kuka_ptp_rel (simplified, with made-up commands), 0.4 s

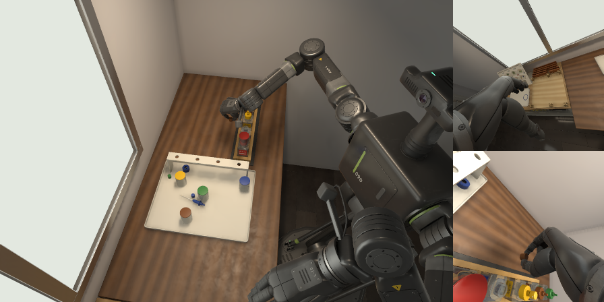R joints 52 96 -69 115 42 -72 66, 331 -574 166, -21 -26 -94, 78 -62 0, 4, tips 15 32 124, 16 57 125, 7 45 63, -10 43 56, -22 42 51. L joints 109 39 -54 87 73 -113 40, 479 234 560, 0 0 -100, -100 0 0, 96, tips 15 12 123, 21 -106 124, 4 -106 125, -13 -107 122, -28 -104 102. Torso joints 352. Base. Camera 618 339 1154, -17 -59 -79, -96 28 0

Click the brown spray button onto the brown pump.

R: PTP_REL {A1 4.32, A2 7.45, A3 -7.29, A4 -4.31, A5 3.98, A6 -0.18, A7 5.91}
R: GRIP(0.0)
L: PTP_REL {A1 -0.06, A2 0.03, A3 0.00, A4 0.06, A5 0.00, A6 0.03, A7 0.02}
